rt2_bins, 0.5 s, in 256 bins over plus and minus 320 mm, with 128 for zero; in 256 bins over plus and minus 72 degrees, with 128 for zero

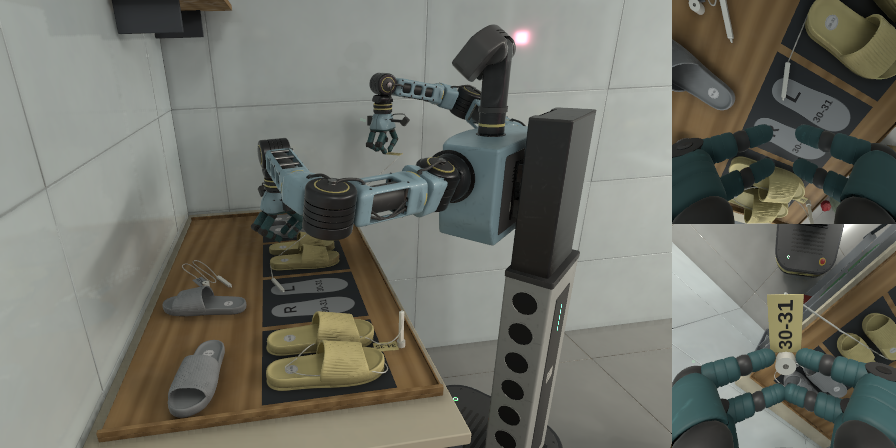R 456 -117 274, 0 0 -100, -12 99 0, 16, tips 19 -15 110, 19 18 109, -19 6 107, -19 -6 107. L 400 387 159, 0 0 -100, -23 -97 0, 18, tips 19 17 109, 19 -17 109, -19 -17 109, -19 16 109. Base. Camera -379 1054 599, 62 -69 -37, -75 -66 -3

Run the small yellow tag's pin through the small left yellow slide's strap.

0 128 128 128 128 128 128 251 128 128 128 128 128 128 128 128 128 128 128 128 128 128 128 128 128 128 213 128 128 128 128 128 128 128 128 128 128 128 128 128 128 128
